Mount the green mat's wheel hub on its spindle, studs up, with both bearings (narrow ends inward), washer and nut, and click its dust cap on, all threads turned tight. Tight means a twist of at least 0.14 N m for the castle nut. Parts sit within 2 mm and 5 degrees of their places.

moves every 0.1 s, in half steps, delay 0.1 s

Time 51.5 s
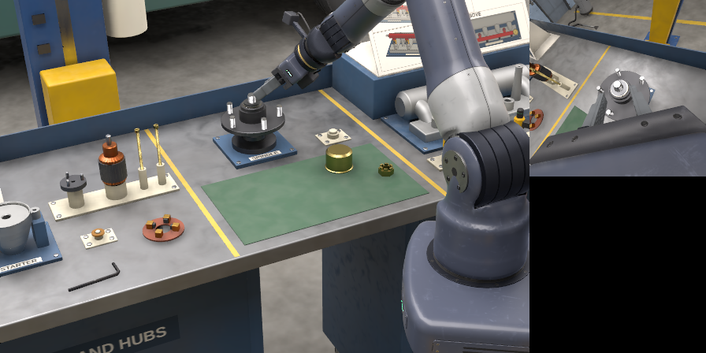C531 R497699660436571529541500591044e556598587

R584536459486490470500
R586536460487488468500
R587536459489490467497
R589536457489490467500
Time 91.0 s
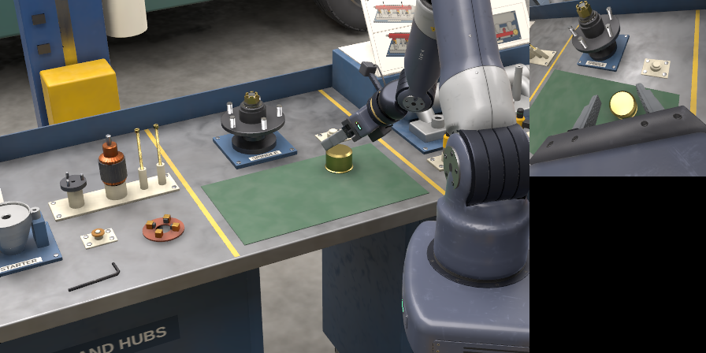C531 R529716643439564547561500579066e568598589

hold
hold
R498498499
hold
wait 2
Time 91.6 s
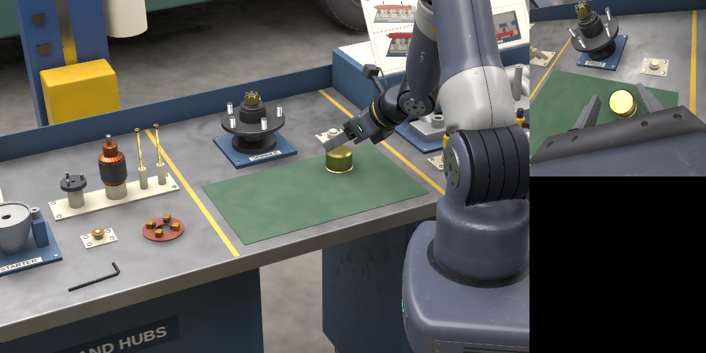C531 R529716643439564547561500579066e568598589

hold
hold
R499500502
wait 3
R500512500500502500500
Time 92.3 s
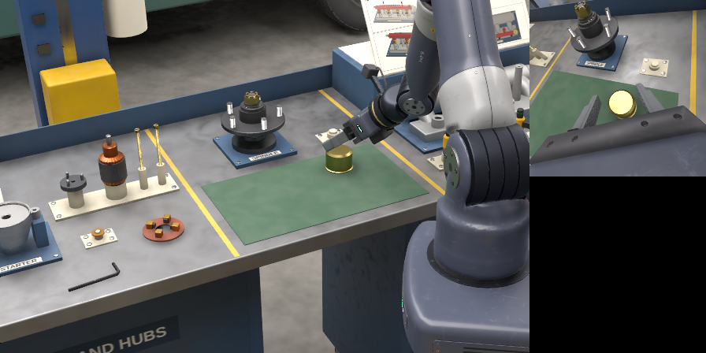C531 R528716643439564547561500579066e568598589

R499526502
R497532500
R498532499
R501528498
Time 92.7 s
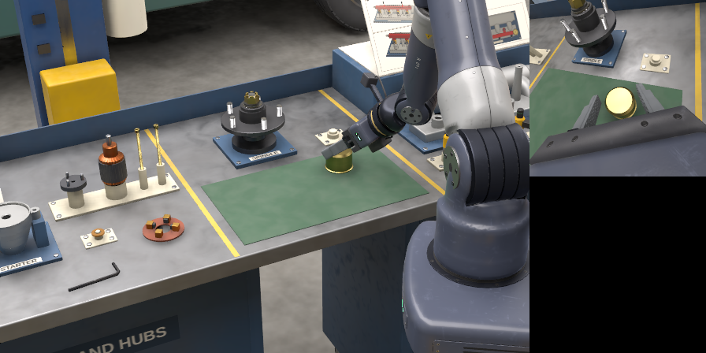C531 R528723643440564547562500579066e567603595

R501520498
R500510500
hold
hold
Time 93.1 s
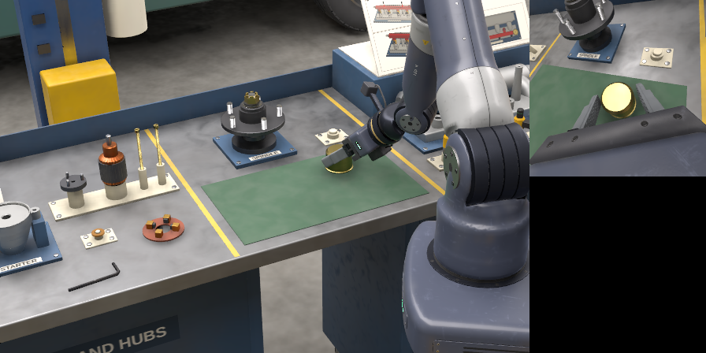C531 R528726644440564548562500579066e566605597

R501500498500500500460
R501500498500500500460
R500498497500500500460
R498498499500500500460
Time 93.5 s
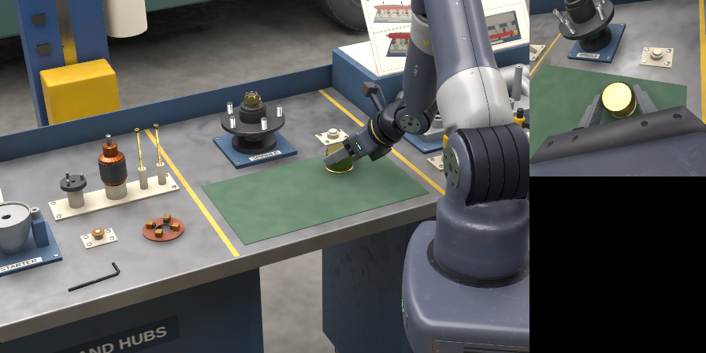C531 R528726643440564547562500579055e566605597

R500498500500500500490
R500500500500500500490
R501500498500500500490
hold
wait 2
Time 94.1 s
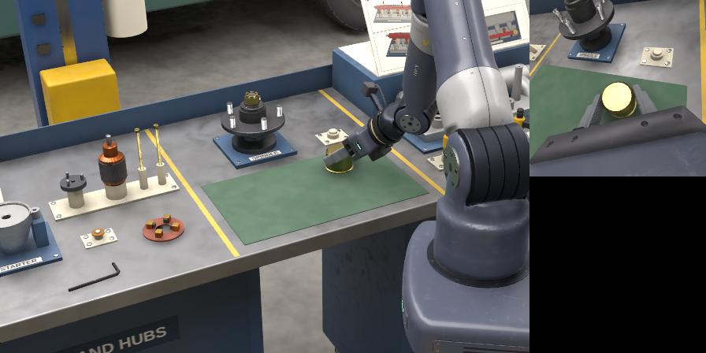C531 R528726643440564547562500579054e566605597

hold
R497478500
R493456502500498500500
R485434506500496500500
R477418512500494500500
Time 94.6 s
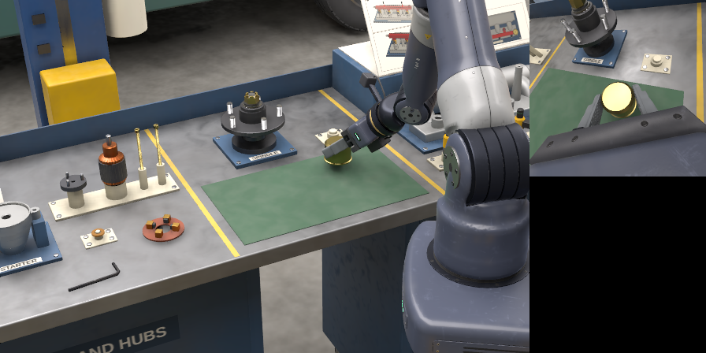C531 R526714645439564546560500580054e567599590

R460416519500492500500
R446424527500492500500
R431438536500492500500
R423448542502492501500
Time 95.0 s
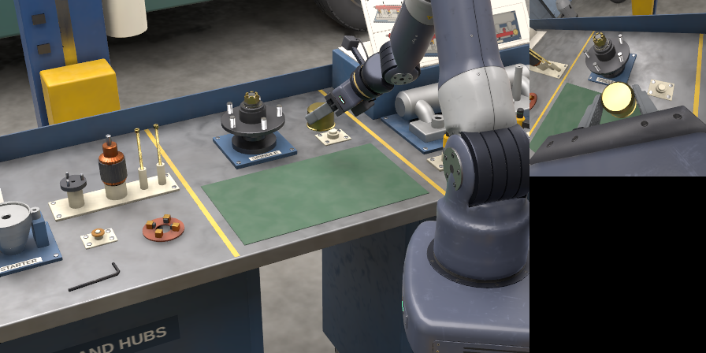C531 R515700650437565543556500583054e564592580

R419456544502492501500
R419458544500492500500
R421460541500492500500
R424464541502492501500
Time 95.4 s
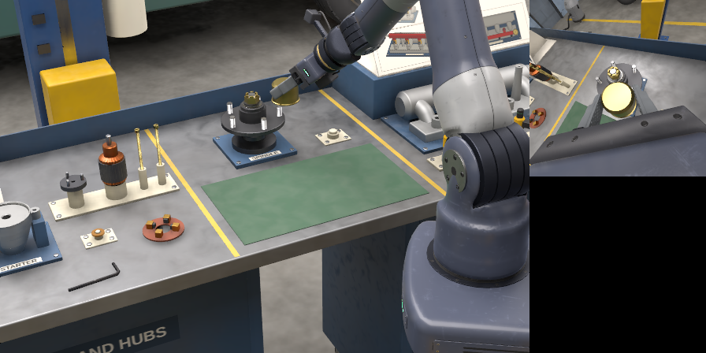C531 R497691660434565538550500586054e558594581

R435480534502494501500
R448496527500494500500
R466510518
R481518510
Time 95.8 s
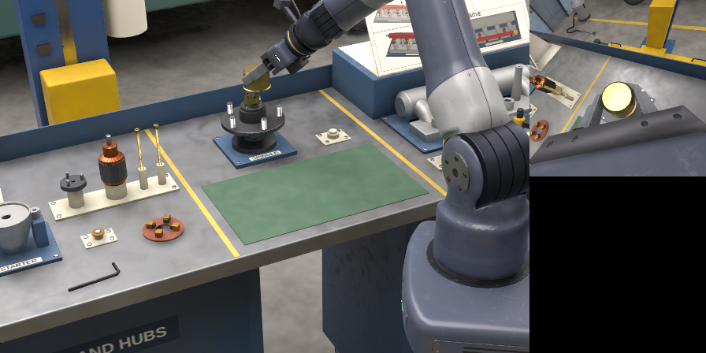C531 R485690667433565536546500589054e553599586

R493512502500500503500
R498502499
hold
hold
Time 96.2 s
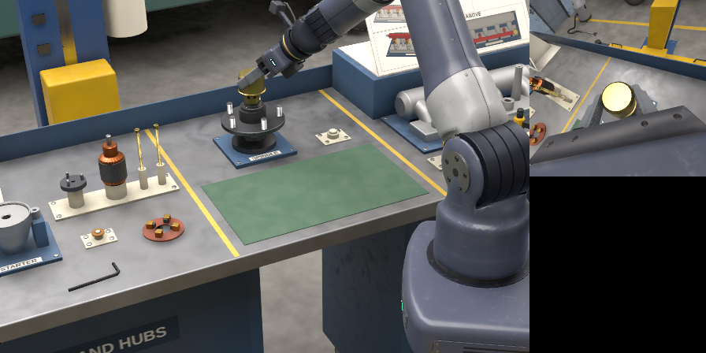C531 R484692667432564536546500589054e552600587

R501502498
R501518498
R500534500
R500534500
R501526498
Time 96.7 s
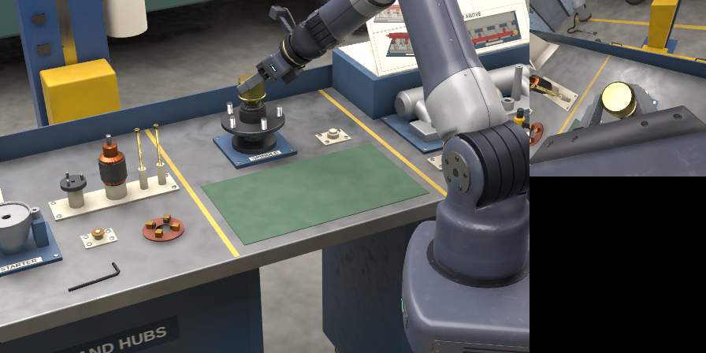C531 R484697667432564536546500589054e550603590

R501520498
R501512498
R501510498
R501512498
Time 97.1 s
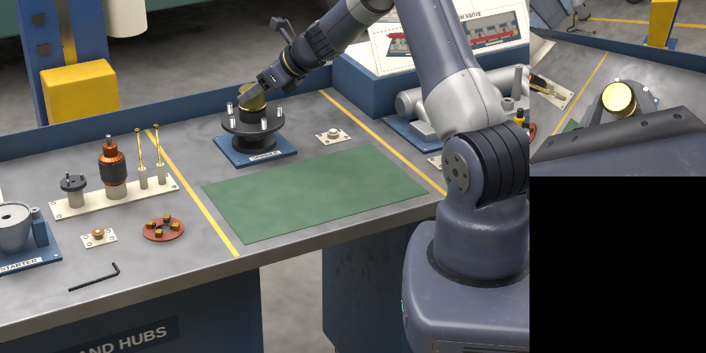C531 R484702667432564536546500589054e550604591

R501512498
R501516498
hold
hold
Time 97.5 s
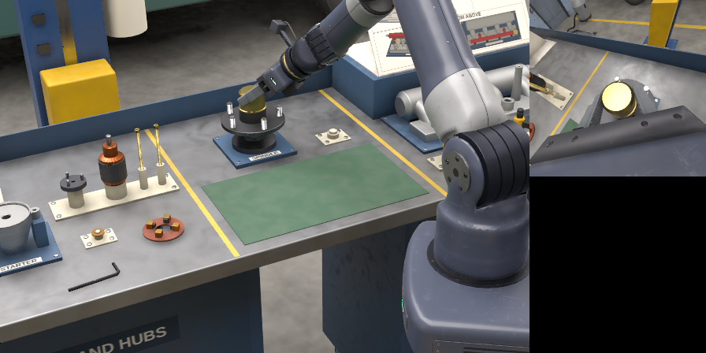C531 R484702667431563536546500589054e549605592

R501512498
R501508498
R501504498
R501500498
R501496498
R501494498
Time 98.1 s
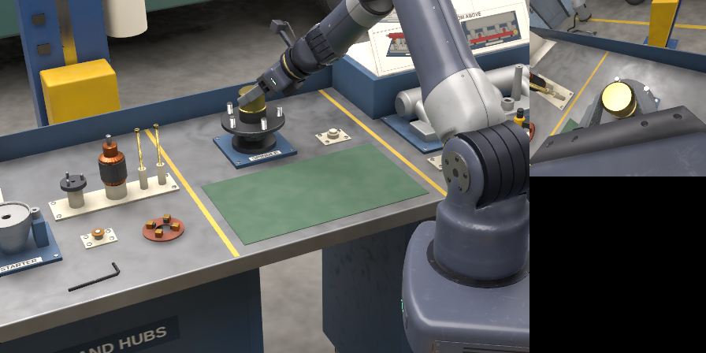C531 R484702667431563536546500589054e550605592

R501494498500500497500
hold
hold
R501498498500500500500
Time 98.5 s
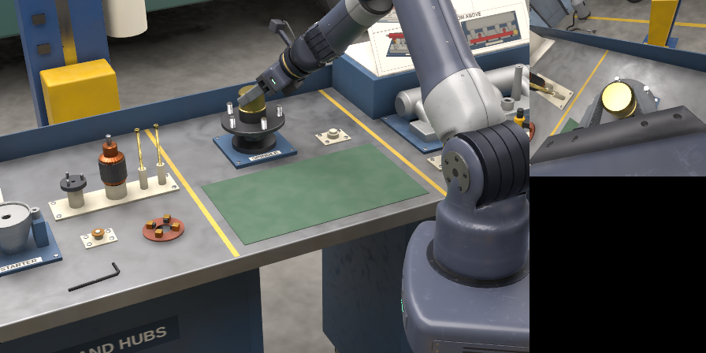C531 R484702667432564535546500589054e549604591

hold
hold
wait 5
R501498498500500500515
hold
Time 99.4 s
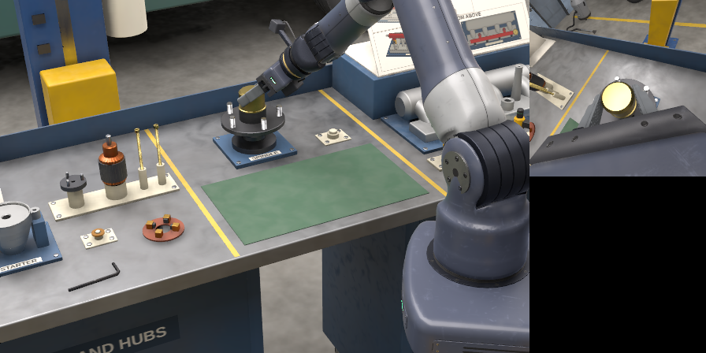C531 R484702667432564535546500589054e550604592

hold
hold
hold
R504488495
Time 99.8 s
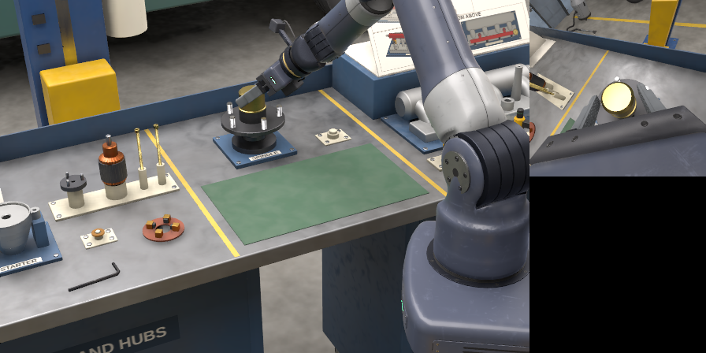C531 R484702667432564535546500589069e550604591

R511470493
R523452488
R535442480
R543444476
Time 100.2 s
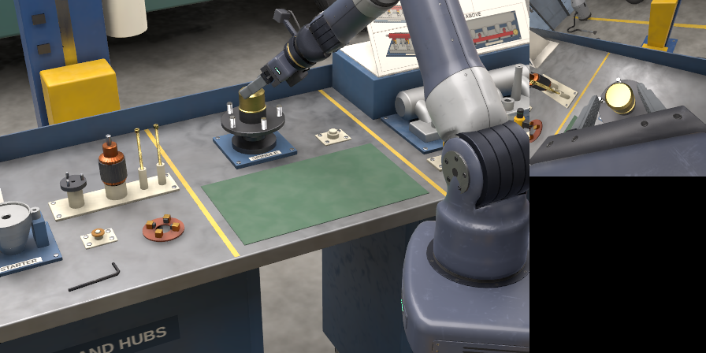C531 R489693665432564535546500589069e554598586

R543456476
R538468480
R529478485
R516488490
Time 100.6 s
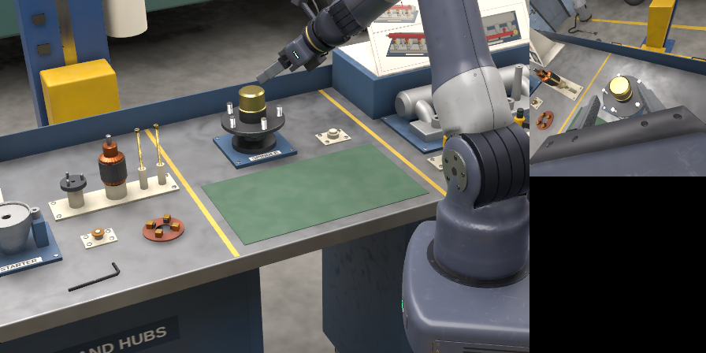C531 R497685661432564535546500589069e560592579

R505494497
hold
hold
hold
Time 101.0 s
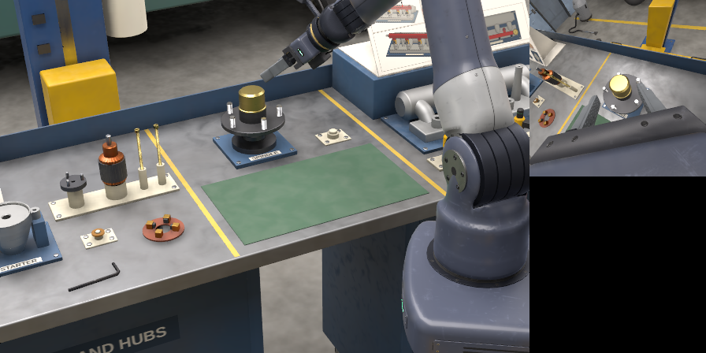C531 R497684660432564535546500589069e560592579

hold
hold
hold
hold
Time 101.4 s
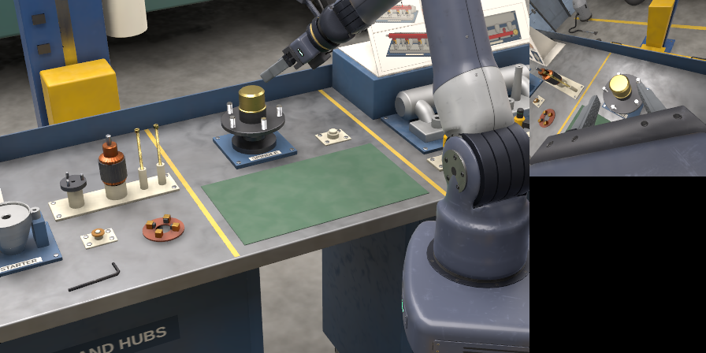C531 R497685660432564535546500589069e560592579

hold
hold
hold
hold
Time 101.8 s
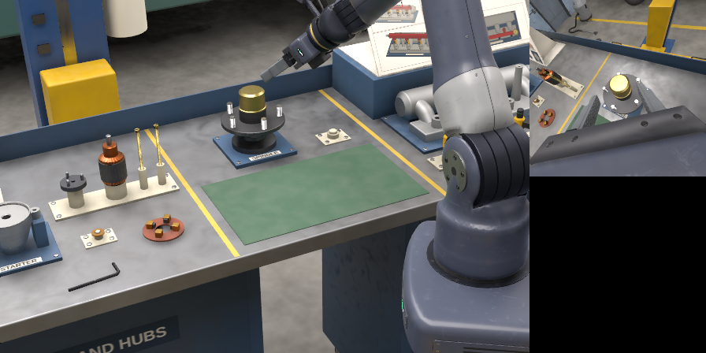C531 R497685660432564535546500589069e560592579

done
